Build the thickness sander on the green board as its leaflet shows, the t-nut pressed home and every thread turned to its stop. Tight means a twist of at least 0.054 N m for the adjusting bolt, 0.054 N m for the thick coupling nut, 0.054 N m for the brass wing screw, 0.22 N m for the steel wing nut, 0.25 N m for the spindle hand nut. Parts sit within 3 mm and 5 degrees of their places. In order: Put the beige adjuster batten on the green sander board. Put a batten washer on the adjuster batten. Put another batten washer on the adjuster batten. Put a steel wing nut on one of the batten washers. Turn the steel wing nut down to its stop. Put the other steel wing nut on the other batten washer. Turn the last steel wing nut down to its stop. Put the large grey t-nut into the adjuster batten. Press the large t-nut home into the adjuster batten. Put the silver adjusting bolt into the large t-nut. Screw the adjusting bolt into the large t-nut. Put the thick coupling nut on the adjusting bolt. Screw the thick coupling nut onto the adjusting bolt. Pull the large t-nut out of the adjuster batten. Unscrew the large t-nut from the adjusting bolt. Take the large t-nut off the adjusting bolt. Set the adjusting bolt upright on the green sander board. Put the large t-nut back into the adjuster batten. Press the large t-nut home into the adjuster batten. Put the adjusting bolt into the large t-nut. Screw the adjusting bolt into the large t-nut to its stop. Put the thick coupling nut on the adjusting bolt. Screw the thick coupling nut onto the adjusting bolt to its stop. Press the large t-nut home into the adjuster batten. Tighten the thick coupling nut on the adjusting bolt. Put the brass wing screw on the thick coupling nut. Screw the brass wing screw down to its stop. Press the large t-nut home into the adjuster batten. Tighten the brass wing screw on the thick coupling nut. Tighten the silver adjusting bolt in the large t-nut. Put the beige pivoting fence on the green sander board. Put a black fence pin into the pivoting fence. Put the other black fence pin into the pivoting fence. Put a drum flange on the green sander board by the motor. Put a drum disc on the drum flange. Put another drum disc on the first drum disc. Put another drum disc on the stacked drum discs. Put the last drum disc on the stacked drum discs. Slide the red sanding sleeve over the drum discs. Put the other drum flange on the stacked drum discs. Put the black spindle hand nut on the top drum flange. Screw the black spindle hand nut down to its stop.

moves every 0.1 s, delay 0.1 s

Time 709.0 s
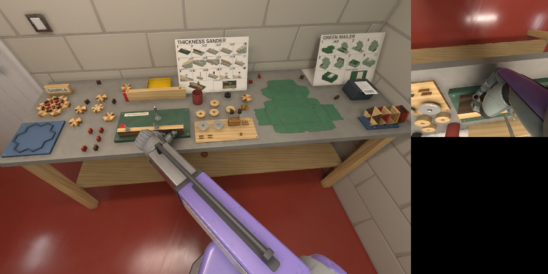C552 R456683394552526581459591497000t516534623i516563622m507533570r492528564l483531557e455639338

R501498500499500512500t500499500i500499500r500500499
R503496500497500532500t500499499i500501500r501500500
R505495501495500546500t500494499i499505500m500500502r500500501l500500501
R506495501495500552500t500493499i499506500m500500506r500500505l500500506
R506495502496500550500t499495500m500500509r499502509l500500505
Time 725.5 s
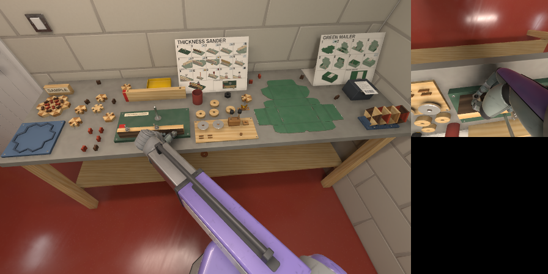C552 R456683394552526581459591496000t516536621i516562622m507533570r492529564l483531557e455639338

Rt507529484i505472489
R501499498t503513495i502488497r500500499
Rt500499500i499500500r500500501
R501499499i499500500r499500500
R500499499500500501500t500499500i500501500r500500499
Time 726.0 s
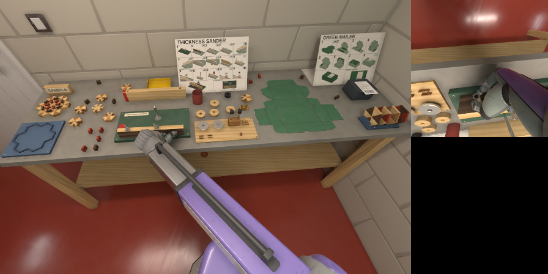C552 R456683394552526581459591496000t516535622i516563622m507533570r492529565l483531557e455639338

R501497500499500516500r500500499
R503496500497500535500t501498499i500502500
R506495500495500548500t500493499i499506500m500500503r500500502l500500502
R506495501495500552500t500492500m500501508r499501506l500500506
R506495502496500549500t499495500i499503500m500500509l500499507
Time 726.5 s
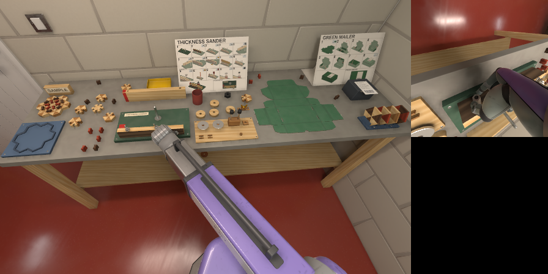C552 R456683394534551579422562493005t516530621i515567623m507533571r492529566l483531558e470634338

R507496503497500545500t499499501m500502509r499503506l499501506
R507498502497500542500i500499500r500502505l500500504
R507499502497500540500m499503505r500501503
R506499502497500540500m499501503r500501503l500501502
R506500502497500541500m500501503l500501502
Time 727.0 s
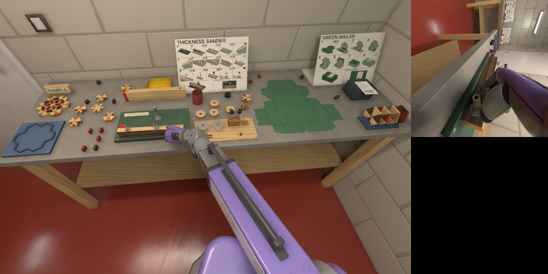C552 R457683395489565575401493492010t515527622i515568623m506535583r492531575l482531565e498642339

R506501502497500544500m500501502r500500503l500501505
R506501502497500546500m500501502
R505501502497501543500
R505501502498501534500m500500501
R504501501499500519500m500500501l500501501
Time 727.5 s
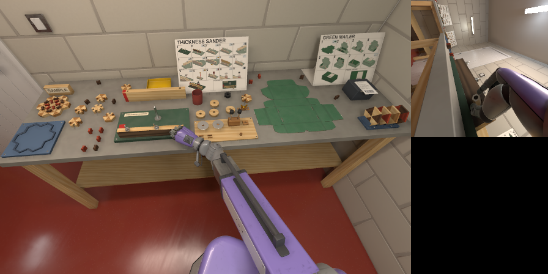C552 R457683395448546572431428495010t515527622i515568623m506536586r492531578l482532570e511664341

R502500501500500507500
hold
hold
Rt501500500i500498500
R500500501500500501500t500504500i501494499
hold
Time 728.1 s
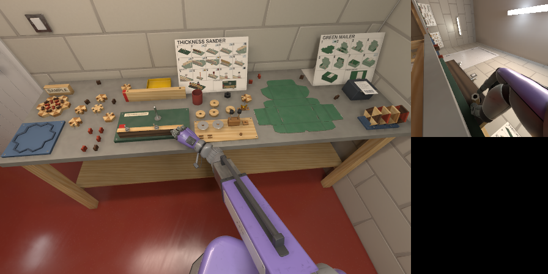C552 R457683396443540572439421495009t515528622i515568623m506536587r492531578l482532570e512671342

R500499501t500504500
Rt499504500i500498500
Rt499504500i501496500
Rt499501499i500502500
R501499500501500500500t500514495i501492498m500499498r500499497l501500499
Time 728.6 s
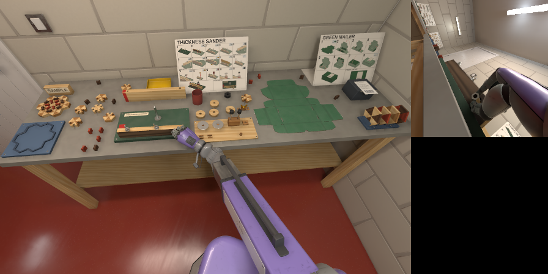C552 R457683396443540572439421496002t516532622i516562622m506536587r492531578l482532570e512671342

Rt502527487i503478492m500498496r500499496l501499496
Ri504477491m500498496r500499496l502499496
R501499498t501514494i502486496m500498496r500499496l502499496
R501499496500500499500t501511496i502488497m500498496r500499496l502500496
R501498495500500498500m500499496r500499496l501499496
